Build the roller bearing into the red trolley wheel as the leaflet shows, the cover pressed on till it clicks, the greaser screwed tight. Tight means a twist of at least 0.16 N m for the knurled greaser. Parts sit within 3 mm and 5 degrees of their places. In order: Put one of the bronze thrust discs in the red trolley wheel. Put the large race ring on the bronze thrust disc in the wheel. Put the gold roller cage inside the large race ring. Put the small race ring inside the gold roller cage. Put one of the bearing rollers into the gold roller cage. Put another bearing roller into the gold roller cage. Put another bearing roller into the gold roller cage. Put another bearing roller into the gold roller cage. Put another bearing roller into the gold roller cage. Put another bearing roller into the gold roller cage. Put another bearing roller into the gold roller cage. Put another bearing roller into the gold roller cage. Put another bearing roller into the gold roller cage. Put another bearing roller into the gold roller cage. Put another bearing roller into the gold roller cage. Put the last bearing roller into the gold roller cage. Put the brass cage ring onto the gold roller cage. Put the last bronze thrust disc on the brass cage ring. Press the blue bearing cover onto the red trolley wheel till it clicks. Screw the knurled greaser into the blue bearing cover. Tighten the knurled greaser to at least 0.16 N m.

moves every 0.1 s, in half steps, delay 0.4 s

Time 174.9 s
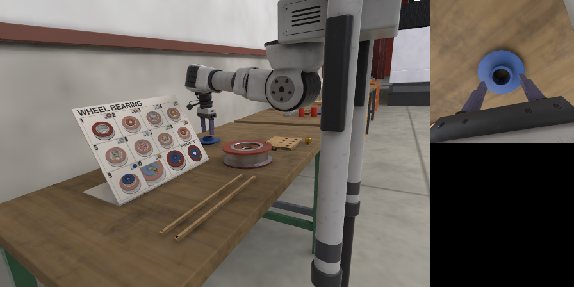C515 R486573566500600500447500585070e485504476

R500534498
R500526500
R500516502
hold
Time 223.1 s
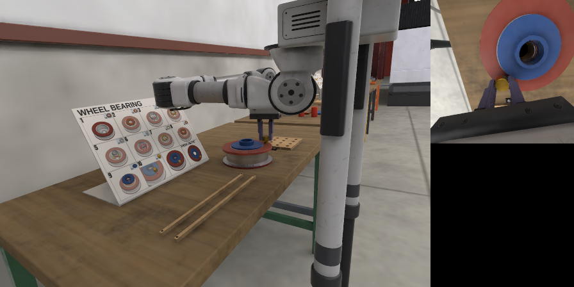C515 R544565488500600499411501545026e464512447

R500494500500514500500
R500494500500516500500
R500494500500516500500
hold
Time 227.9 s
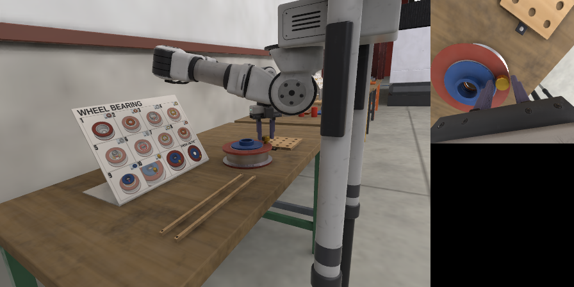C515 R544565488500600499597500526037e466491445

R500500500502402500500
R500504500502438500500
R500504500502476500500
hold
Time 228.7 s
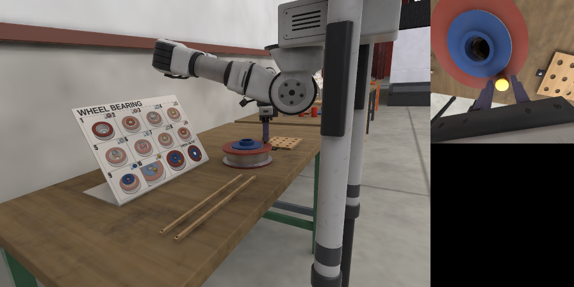C515 R544565488500600500515500599037e467487445

hold
hold
hold
R500498500500506500500
R500498500500538500500e498514502
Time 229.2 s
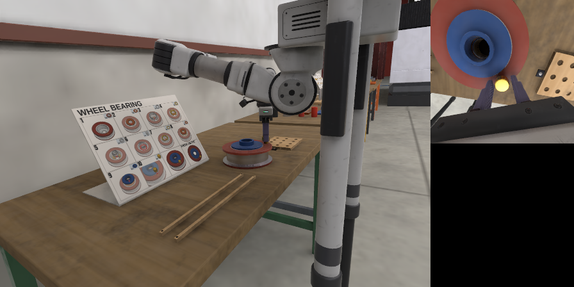C515 R544565488500600500515500599037e467487445

R500498500500570502500
R500498500500586502500
R500498500500590502500
R500498500500590500500
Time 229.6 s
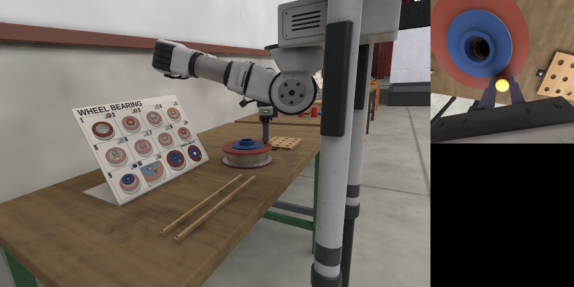C515 R544566488500600500517500599026e467487445

R500498500500590500500e494526501
R500500500500592500500
R500500500500594502500
R500500498500594502500
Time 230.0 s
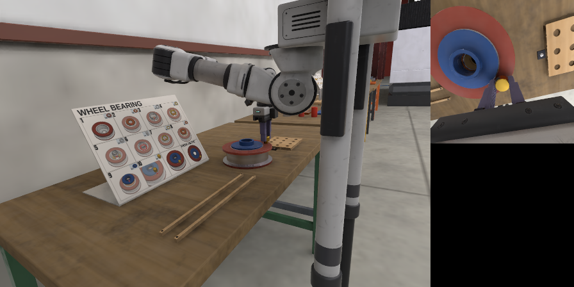C515 R544566488500600500567500575027e466491445

R500500498500594500500
R500500500500592500500
R500500500500592502500
R500500500498592502500e497518505
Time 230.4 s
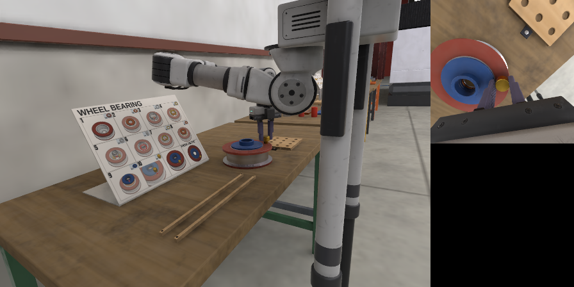C515 R544565488500600500598500520027e465495445

R500500500498594502500
R500500500500594500500
R500500500500586500500
R498500500500556502500
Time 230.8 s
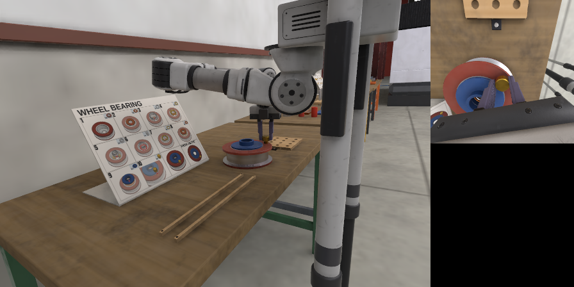C515 R544565488500600500590500457027e464498446

R500500500500524502500
hold
hold
hold
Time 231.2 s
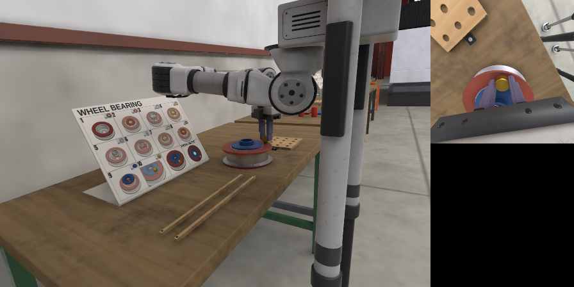C515 R544565488501600500547499412027e464502446

hold
R500502500
R500504500
hold
hold
R500500500500500500500
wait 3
R500500500500500500514
R500500500500500500512
hold
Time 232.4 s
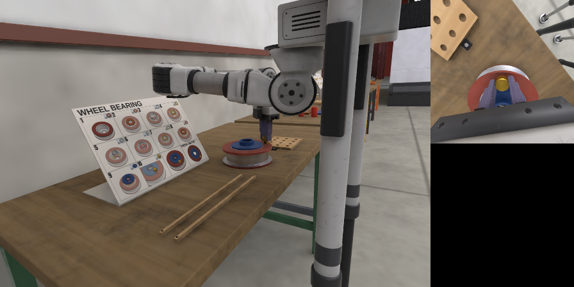C515 R544565488500600500539500408026e464502446

hold
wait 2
R500496500500502500500
R500484500
R500466500500502500500
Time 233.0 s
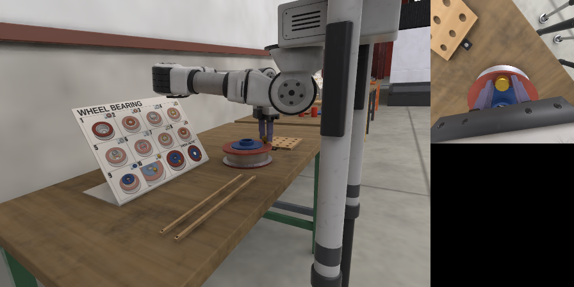C515 R544565488500600500539500408038e464502446

R500442500
R500420500500500500540
R500404500500500500540
R502404500500500500540
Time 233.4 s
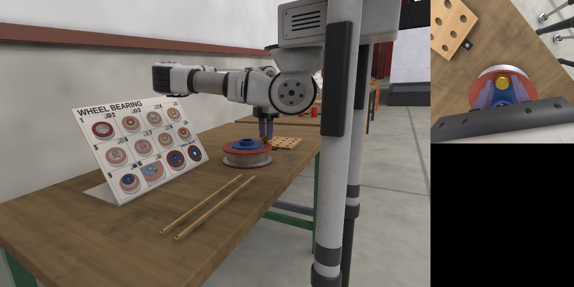C515 R544563488500600500538500407038e464501446

R502420500500500500540
R502444500500500500540
R500472500498500500540
R500492500498500500537
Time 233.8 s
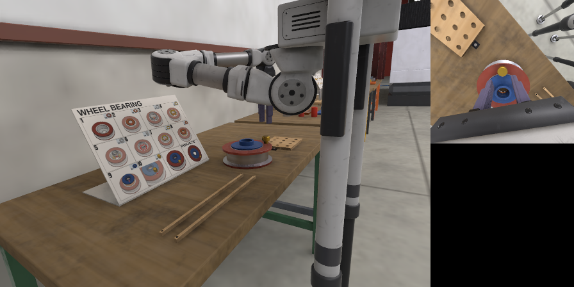C515 R544546488500600500537500407038e465494444

R500502502500500500500
R500502500
hold
hold
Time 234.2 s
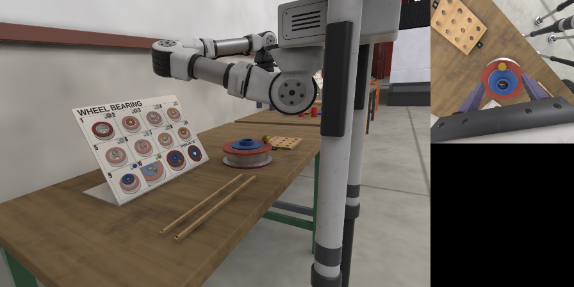C515 R544536488500600500537500407082e466488443

hold
hold
hold
hold
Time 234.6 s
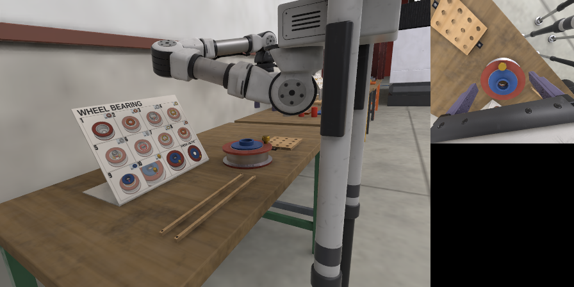C515 R544536488500600500537500407110e466488443

hold
hold
hold
hold
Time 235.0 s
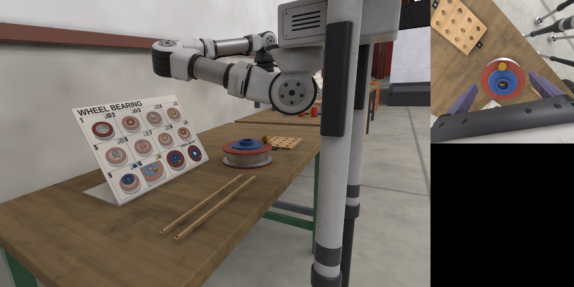C515 R544536488500600500537500407110e466488443

hold
hold
hold
hold
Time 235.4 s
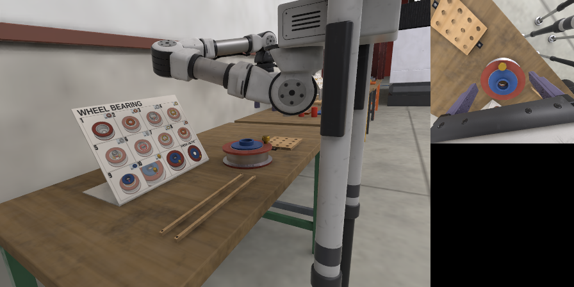C515 R544536488500600500537500407110e466488443

done
